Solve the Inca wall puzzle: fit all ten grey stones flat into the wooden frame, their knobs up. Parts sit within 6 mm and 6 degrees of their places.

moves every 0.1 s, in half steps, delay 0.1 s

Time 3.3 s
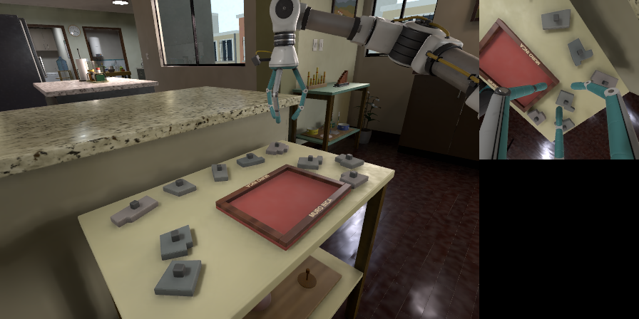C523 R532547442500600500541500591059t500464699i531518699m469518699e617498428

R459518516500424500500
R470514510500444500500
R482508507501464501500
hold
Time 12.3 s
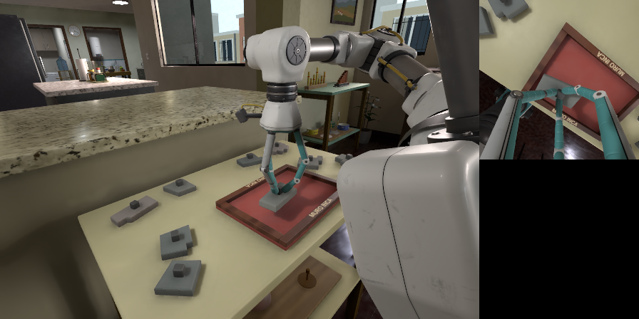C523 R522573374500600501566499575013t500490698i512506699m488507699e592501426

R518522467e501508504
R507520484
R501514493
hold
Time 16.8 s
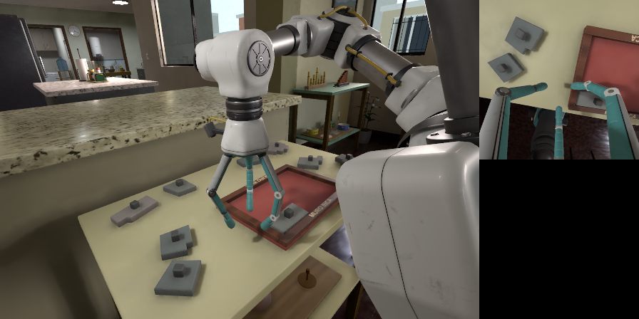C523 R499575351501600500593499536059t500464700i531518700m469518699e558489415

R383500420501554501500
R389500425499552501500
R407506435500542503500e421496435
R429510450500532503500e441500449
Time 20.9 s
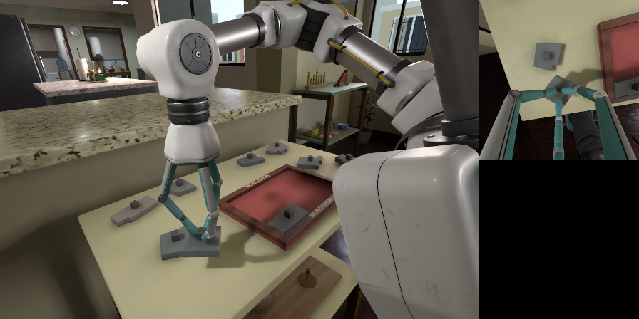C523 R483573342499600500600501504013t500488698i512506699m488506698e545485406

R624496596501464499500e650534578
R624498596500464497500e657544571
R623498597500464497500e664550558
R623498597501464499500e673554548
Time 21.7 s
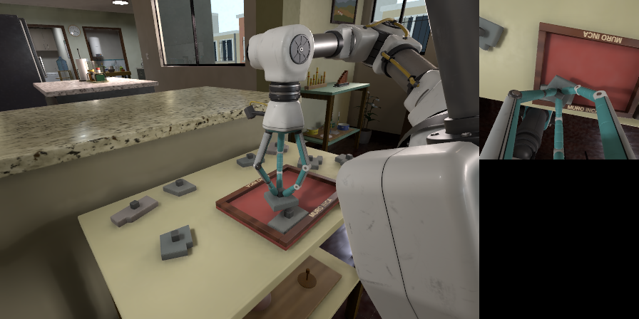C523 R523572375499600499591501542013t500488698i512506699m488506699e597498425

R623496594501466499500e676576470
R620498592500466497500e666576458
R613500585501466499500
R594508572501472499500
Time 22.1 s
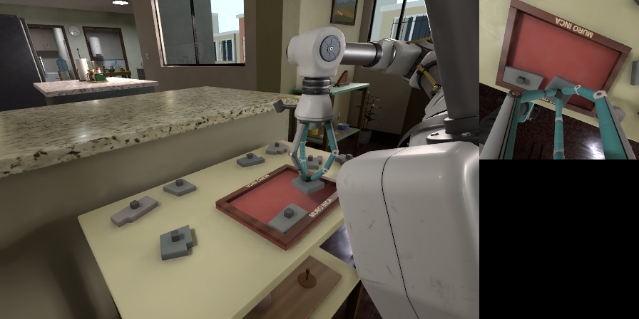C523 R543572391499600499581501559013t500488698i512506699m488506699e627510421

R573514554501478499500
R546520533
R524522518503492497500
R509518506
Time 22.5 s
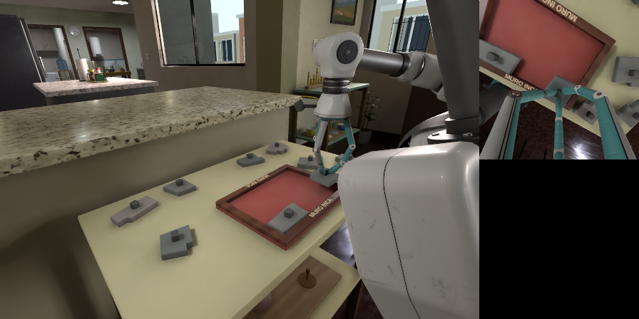C523 R557574401499600499572501569013t500488698i512506699m488506699e643519414

R501512501501498499500
R499506499
hold
hold
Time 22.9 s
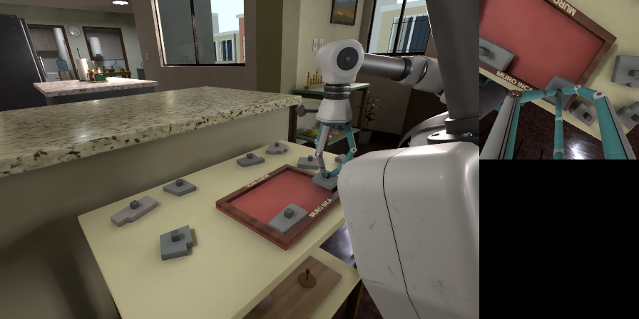C523 R558577402500600500571500570013t500488698i512506699m488506699e645521413

hold
R500498497
R500500497
R500504497t500508497i483493493m517494494
R500508497
R500514497
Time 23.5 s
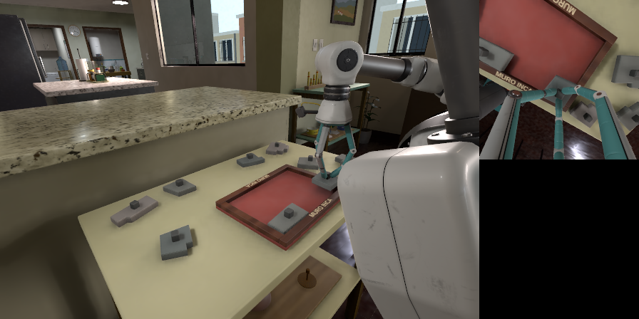C523 R558578402500600500571500570013t500488698i512506699m488506699e645521413

R500516497
R501516496
R503512497
R506510497
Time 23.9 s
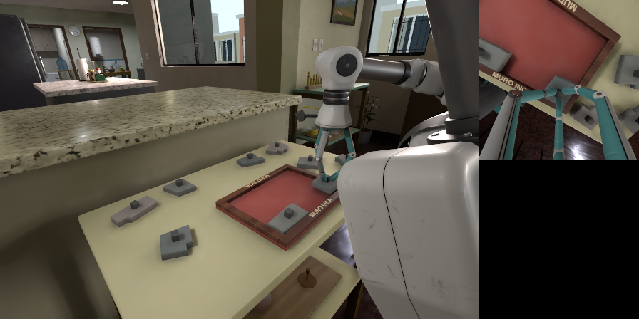C523 R558581402500600500571500570013t500488698i512506699m488507699e645522413

R506506497
R506504497
R503502497
hold
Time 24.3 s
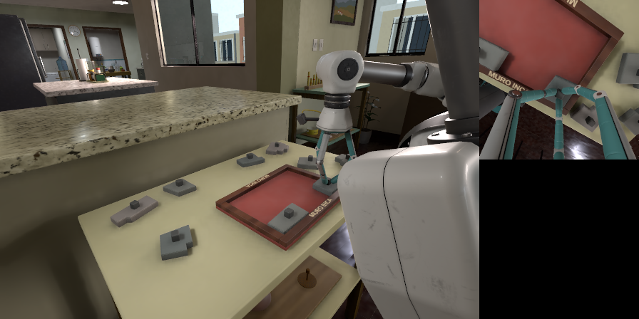C523 R559583402500600500571500570013t500488698i512506699m488507699e646523413

R500500497
R500500497
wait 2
R500498497t500504499i491497497m509497497
R500494497t500499500i500500501m500500501
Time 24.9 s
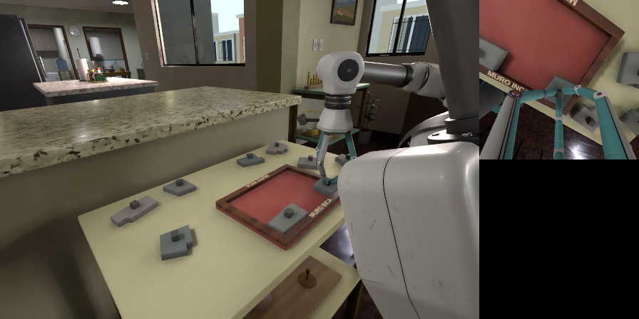C523 R560583402500600500571500570013t500488698i512506699m488507699e647523412

R501484499i501500500m499500500
R503472500t500499500i501501500m499501500
R509462511500502500500t500498500i501501499m499501499
R520458525500506500500t500497500i502501500m498502500
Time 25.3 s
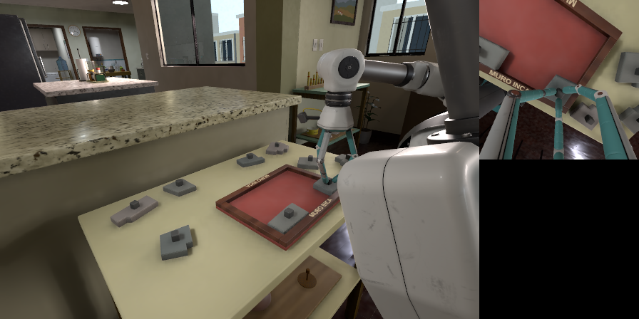C523 R560581402500600500571500570018t500486698i514507699m486507699e647523412

R540466553500510500500t500490500i508505500m492505500
R559474577500514500500t500485501i512508501m488507501
R575484601500516500500t500483501i514509500m486508500
R588492616501518499500i510506500m490506500
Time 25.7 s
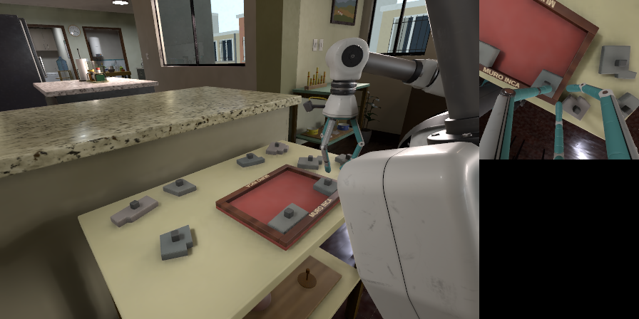C523 R566576411500600500575501566042t500472699i524514699m476513699e651525409

R595496623501520499500t500494501
R597498624501520499500
R594498622501520499500t500499500
R587500615501518499500
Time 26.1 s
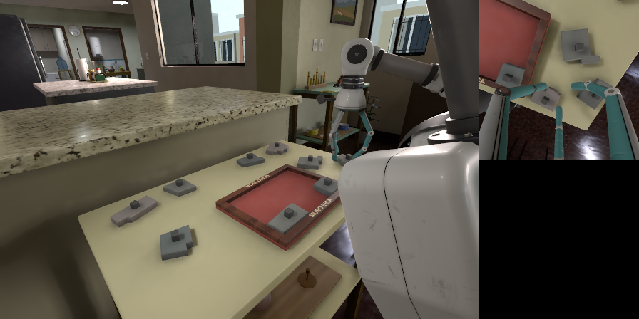C523 R581575431499600499582501558059t500464700i531518699m469518699e660530401

R574504596501516499500
R558510573503512500500
R536518546
R519520524503504500500
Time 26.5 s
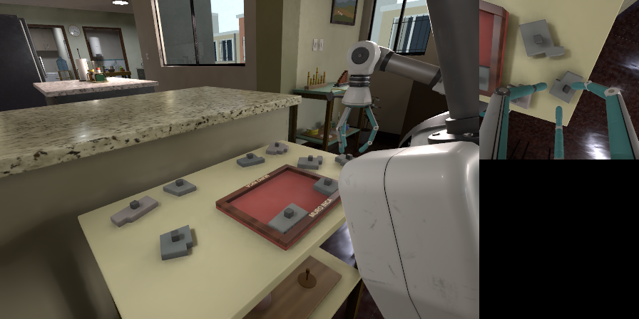C523 R593577447499600499586501550059t500464699i531518699m469518699e662532398

R506518508
R501512501
R500504497501500499500
hold
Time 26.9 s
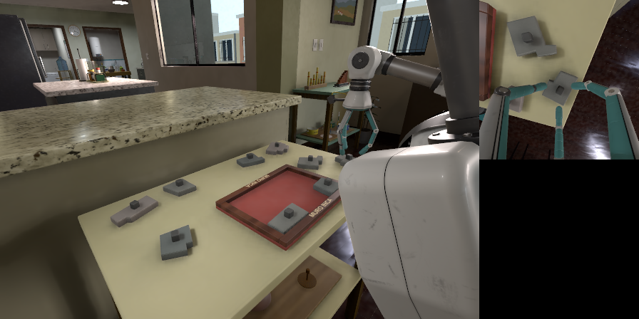C523 R595580449500600500587501549059t500464699i531518699m469518699e663532397

hold
hold
R499508496t500502500i498499500m502499500
R499518496t500508500i493496500m507496500
R500526497t500512500i490494500m510494500
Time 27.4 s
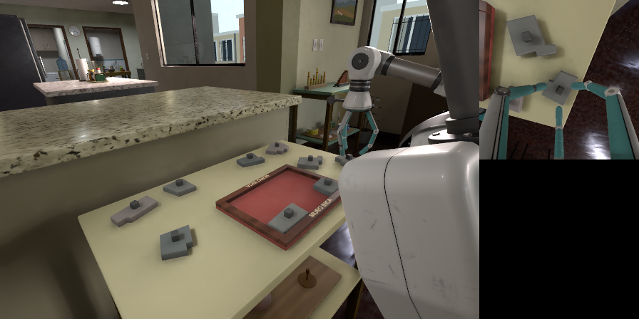C523 R595580449500600500587500550059t500464699i531518699m469518699e663532397

R500524497t500512500i490494500m510494500
R500518497t500512500i490494500m510495500
Rt500512500i490494500m510495500
Rt500511500i490494500m510494500
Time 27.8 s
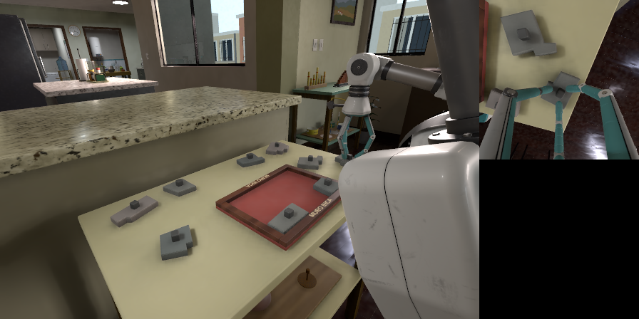C523 R595585449500600500587500550030t500479699i519511699m481511699e664533396

Rt500500499i498499499m501499499
Rt500501498i493497497m505497497
Rt500505497i490495495m510495495
Ri489495496
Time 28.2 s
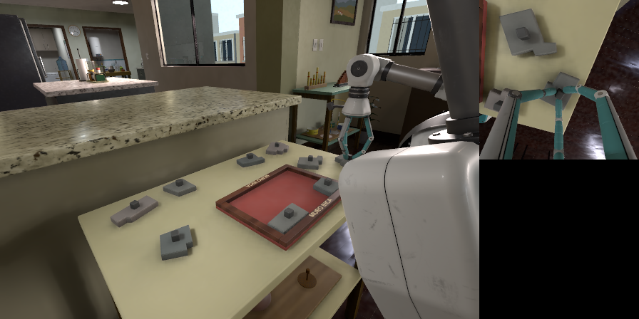C523 R595585449500600500587500550018t500486698i514507699m486507699e664533396

Rt500505498i489495496m511496496
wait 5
Ri489496496
hold
hold
R500488497
R500478497
R499462496t500504499
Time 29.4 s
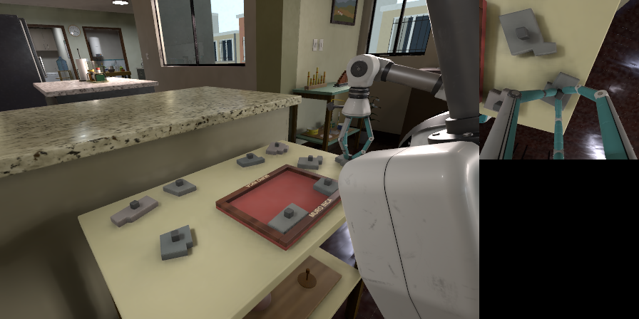C523 R595585449500600500587500550015t500488697i513507698m486506698e664533396

R491450492500502500500
R477442478500510500500
R460442461500520500500t500506498i487495496m513496496
R431448436500532500500t500507498i486494495m514495495
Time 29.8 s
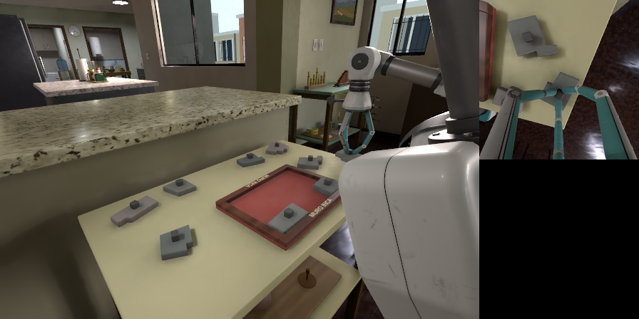C523 R594579448500600500588500548015t500488697i513507698m486506698e663532398

R407460415500544500500i485494495m515494495
R387474396500552500500
R377486386500558500500
R374492380500560500500i485494494e432470559
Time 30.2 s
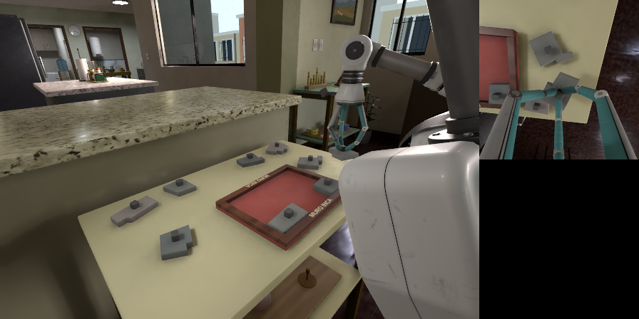C523 R581573437500600500596500529014t500489697i513507698m487506698e658529403

R371496380500562500500e419464563
R369496379499562501500e406458565
R371496377499562501500e391456567
R372496379499562501500e377454564
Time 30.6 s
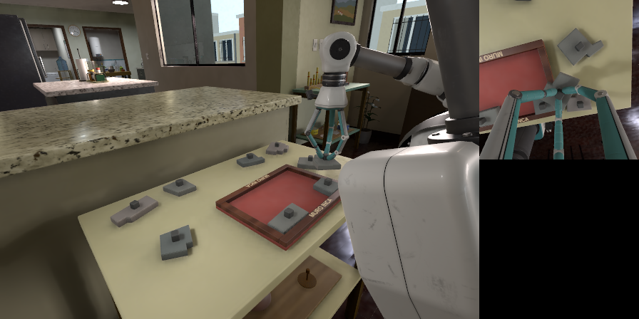C523 R560572418500600501600500496014t500489697i513506698m487506698e645523414

R372496379499562501500e362448559
R371496380499562501500e345446550
R371496380499562501500e338446541
R375498382499560501500e335446527
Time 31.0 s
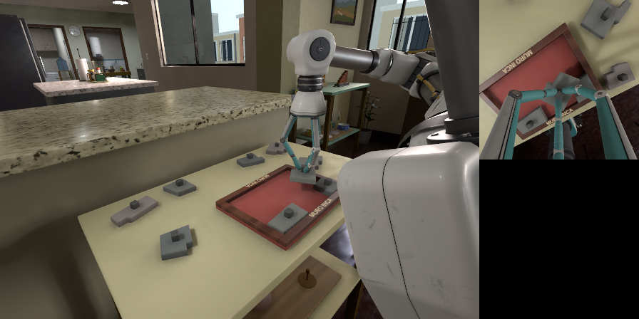C523 R539572399500600501593500463014t500489697i513506698m487506698e622514424

R382500389499558501500e342452514
R402506405499548501500e364462502
R425512428499538501500
R453520454500524500500
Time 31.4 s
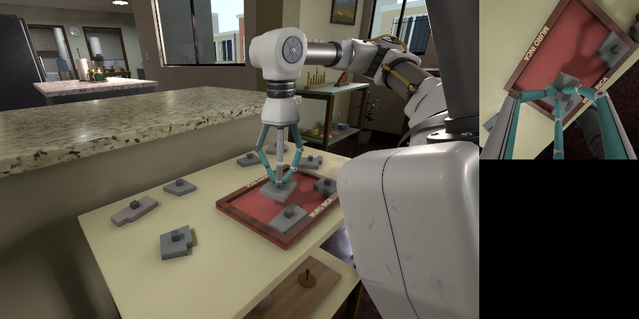C523 R520572381501600500577500436014t500489697i513506698m486506698e595505427

R476524476i485495494m516495494
R489520489
R497514494500502503500
hold
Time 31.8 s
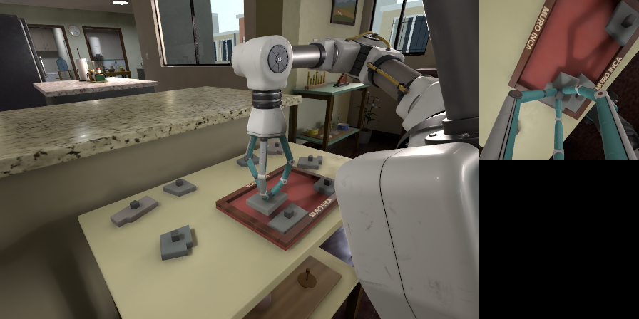C523 R514576376501600500570499428014t500489697i513507698m487506698e585504427

hold
Ri484495495
hold
hold
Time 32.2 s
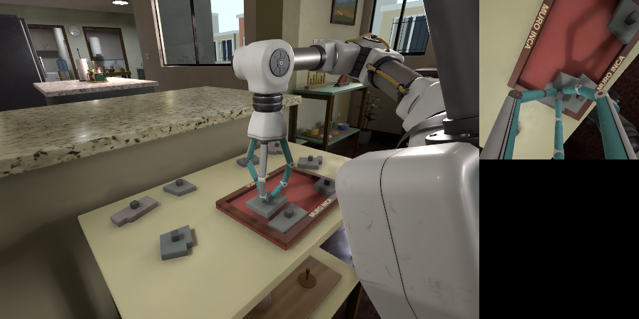C523 R514577376500600500569500428014t500489697i513507698m487507698e585505427

hold
hold
R500498497
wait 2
R500500497m516495494
R499500499500498500500i484495494
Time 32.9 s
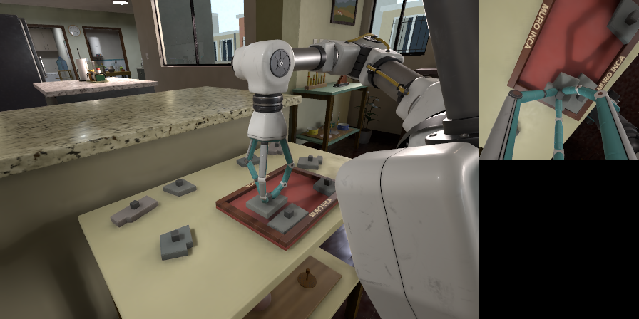C523 R514578376500600500569500428014t500489697i513507698m487507698e585505427

R499506499
R499510499
R499514496500498500500
R499516496
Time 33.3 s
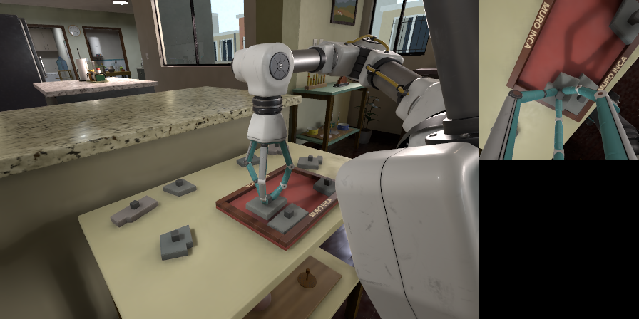C523 R514579376500600500570500428014t500489697i513507698m487507698e585506428

R500514494
R500512494
R500510494
R498508493
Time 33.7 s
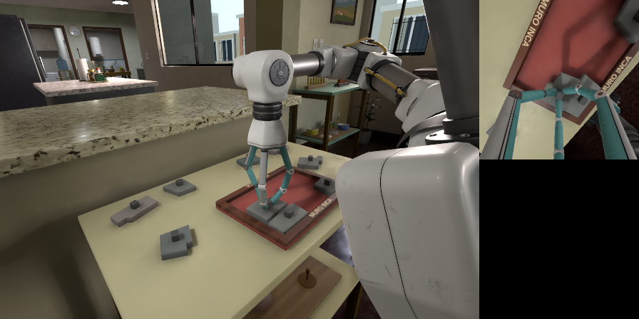C523 R514582375500600500570500429014t500489697i513507698m487507698e585507428

R498506493m517496494
R498502493
hold
R499498496
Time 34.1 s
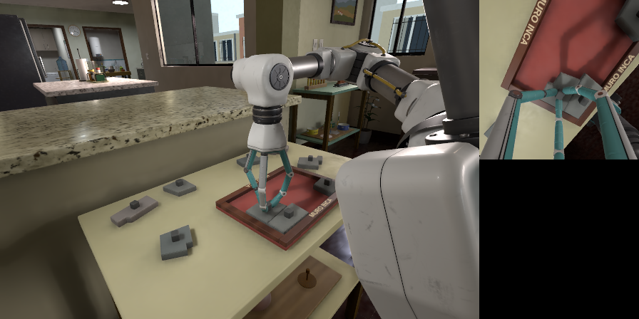C523 R513583375500600500570500429014t500489697i513507698m487507698e584508428

hold
R500498497
hold
hold
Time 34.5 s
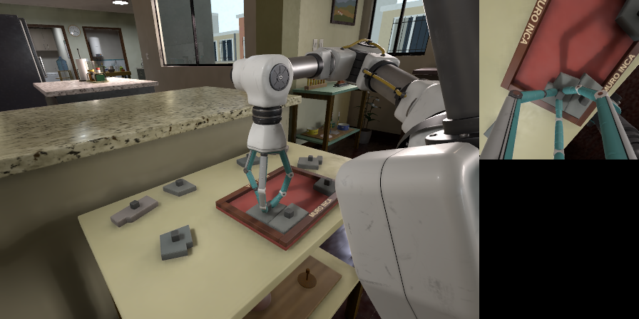C523 R513583375500600500570500429014t500489697i513507698m487507698e584508428

R500496497t500503499i492497497m508498497
R500492497t500501500i500500501m500500501
R500482497t500499500i501500500m499500500
R496472499501502499500t500498500i501501500m499501500
R486462506501510499500t500497500i501501499m499501499
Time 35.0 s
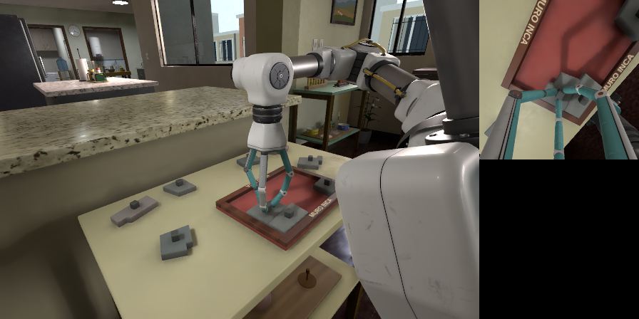C523 R513582375500600500570500429017t500488698i515508699m485508699e584508428

R469460517501522499500t500497500i502502500m498502500
R443466533500542500500t500489501i507504500m492505500e480480492
R414476551500562500500t500483502i512507501m488507501e464480491
R389486565500580500500t500482502i513508501m486508501
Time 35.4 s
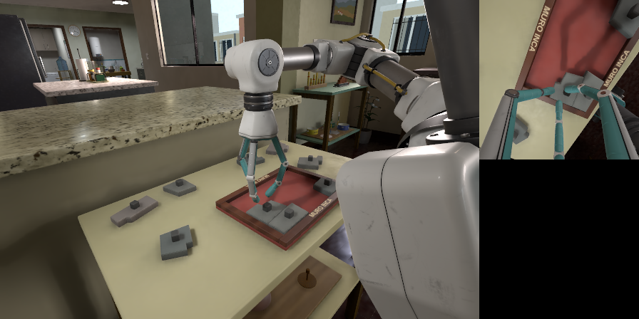C523 R508577378500600500560500420031t500480698i520511699m480512699e582504427

R374492575500592500500t500488501m491505501
R367496580501598501500i505503500
R364498583501600501500
R364498583501600501500
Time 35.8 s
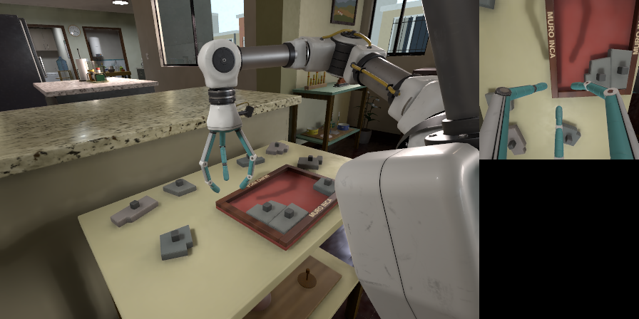C523 R488576391501600499513499401059t500464700i531518700m469518700e571502425

R364498583501600501500
R368498581504598501500
R375500577504592501500
R396504564504578501500
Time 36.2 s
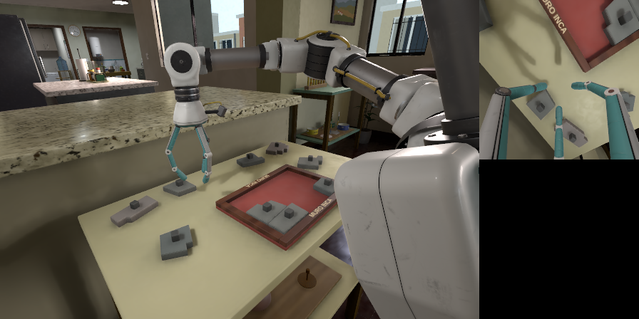C523 R466576404501600499459499409059t500464700i532518700m469518700e556502420

R420512548503560503500
R450518529501538501500
R472520515501520501500
R487518504501508501500
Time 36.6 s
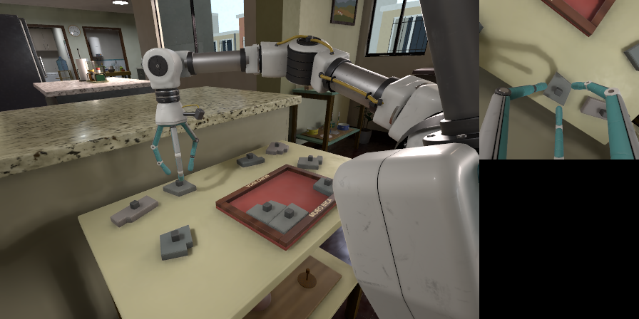C523 R454578412501600499432500427059t500464700i532518700m469518700e543505415

R497512500
hold
hold
R500500497
